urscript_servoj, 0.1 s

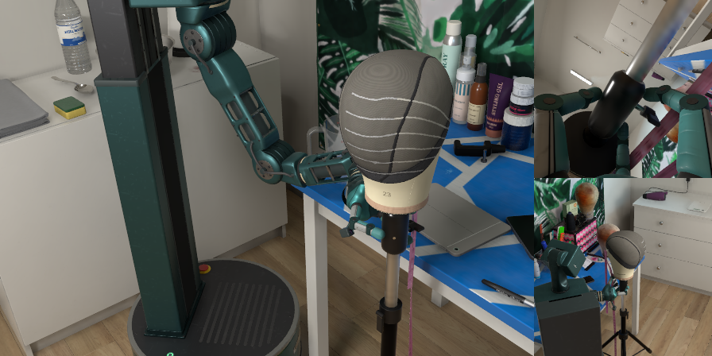R joints 25 24 89 -82 -75 -25, 528 -413 134, 53 -85 -3, 85 53 0, 66, tips 0 -42 148, 35 20 147, -35 20 148. Torso joints 487. Camera 480 -1400 833, -17 84 -51, 98 16 -6
servoj([0.4346, 0.4168, 1.5459, -1.4341, -1.3107, -0.4393])
rq_move(142)
set_thumb([0.000, -0.042, 0.148])
set_index([0.035, 0.020, 0.147])
set_middle([-0.035, 0.020, 0.148])
set_torso([0.487])

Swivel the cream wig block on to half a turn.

servoj([0.4767, 0.3604, 1.6390, -1.3560, -1.1843, -0.5016])
rq_move(170)
set_thumb([0.000, -0.042, 0.150])
set_index([0.031, 0.018, 0.141])
set_middle([-0.030, 0.017, 0.141])
